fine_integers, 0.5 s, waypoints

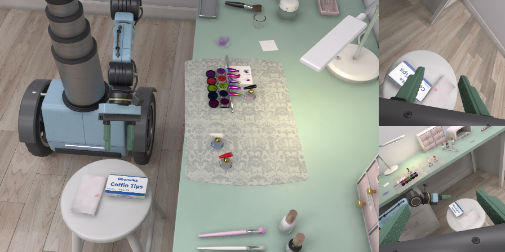R 385 -76 983, 29 88 -37, 92 -36 -15, 110. L 445 252 655, 77 4 -64, 38 -83 40, 57. Camera 1069 474 1569, -62 -2 -79, -7 100 3
38500,-7584,98325,-18151,-11009,-10992,11000,44461,25182,65495,25463,7929,12174,5702

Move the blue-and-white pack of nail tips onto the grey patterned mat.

38504,-7580,98329,-18149,-11008,-10990,11000,46370,25128,63809,30108,-3081,13190,5702
